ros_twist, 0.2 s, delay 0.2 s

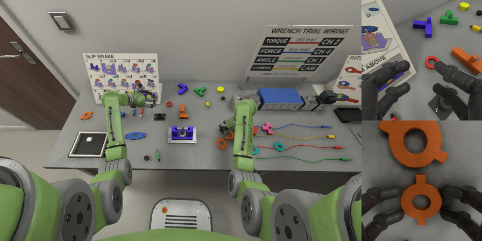R 505 -263 0, 0 0 -100, 74 67 0, 50, tips 18 -33 133, 18 33 132, -18 33 132, -18 -33 132. L 666 187 119, 60 -51 -62, -64 -77 0, 33, tips 18 25 147, 18 -25 146, -18 -25 146, -18 25 146. Base. Head 2 57. Camera 104 3 760, 55 2 -84, 4 -100 0

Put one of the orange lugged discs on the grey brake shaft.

right_twist: {linear: {x: 0.002, y: -0.001, z: -0.001}, angular: {x: 0.00, y: 0.00, z: 0.00}}
right_gripper: {position: 0.041}
right_thumb: {thumb_x: 0.000, thumb_y: 0.025, thumb_z: -0.011}
right_index: {index_x: 0.000, index_y: -0.028, index_z: -0.013}
right_middle: {middle_x: 0.000, middle_y: -0.028, middle_z: -0.013}
right_ring: {ring_x: 0.000, ring_y: 0.025, ring_z: -0.008}
left_twist: {linear: {x: 0.002, y: -0.001, z: -0.001}, angular: {x: 0.00, y: 0.00, z: 0.00}}
left_gripper: {position: 0.033}
left_thumb: {thumb_x: 0.000, thumb_y: 0.000, thumb_z: 0.000}
left_index: {index_x: 0.000, index_y: 0.000, index_z: 0.000}
left_middle: {middle_x: 0.000, middle_y: 0.000, middle_z: 0.000}
left_ring: {ring_x: 0.000, ring_y: 0.000, ring_z: 0.000}
cmd_vel: {linear: {x: 0.000, y: 0.000}, angular: {z: 0.00}}
head: {pan: 0.00, tilt: 0.00}
